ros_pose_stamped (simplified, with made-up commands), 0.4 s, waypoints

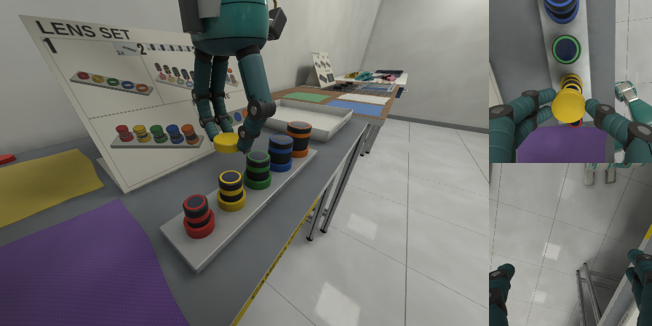R 412 -295 255, 1 0 -100, 0 100 0, 126, tips 0 -75 146, 12 74 147, -12 74 147. L 374 115 128, 0 0 -100, -50 -87 0, 34, tips 0 25 146, 12 -24 147, -12 -27 147. Base. Head 20 32. Camera 189 31 210, 80 29 -53, 34 -94 0
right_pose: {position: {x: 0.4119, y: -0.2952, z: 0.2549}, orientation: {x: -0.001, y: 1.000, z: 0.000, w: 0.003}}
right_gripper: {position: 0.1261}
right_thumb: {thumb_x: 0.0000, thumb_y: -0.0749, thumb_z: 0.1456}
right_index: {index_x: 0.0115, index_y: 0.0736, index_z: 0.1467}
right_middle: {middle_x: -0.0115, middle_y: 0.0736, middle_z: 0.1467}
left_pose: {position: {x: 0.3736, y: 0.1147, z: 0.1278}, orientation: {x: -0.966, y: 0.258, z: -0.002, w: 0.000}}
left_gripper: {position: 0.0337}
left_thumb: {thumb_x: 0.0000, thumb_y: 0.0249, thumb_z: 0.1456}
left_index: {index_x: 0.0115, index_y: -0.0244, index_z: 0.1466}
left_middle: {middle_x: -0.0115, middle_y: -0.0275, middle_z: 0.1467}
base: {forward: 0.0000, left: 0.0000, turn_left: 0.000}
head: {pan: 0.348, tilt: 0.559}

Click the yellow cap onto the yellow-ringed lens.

right_pose: {position: {x: 0.4119, y: -0.2951, z: 0.2549}, orientation: {x: -0.001, y: 1.000, z: 0.000, w: 0.003}}
left_pose: {position: {x: 0.3653, y: 0.1117, z: 0.1103}, orientation: {x: -0.968, y: 0.251, z: 0.001, w: -0.002}}
left_gripper: {position: 0.0187}
left_thumb: {thumb_x: 0.0000, thumb_y: 0.0174, thumb_z: 0.1436}
left_index: {index_x: 0.0115, index_y: -0.0196, index_z: 0.1456}
left_middle: {middle_x: -0.0115, middle_y: -0.0221, middle_z: 0.1454}
head: {pan: 0.346, tilt: 0.558}
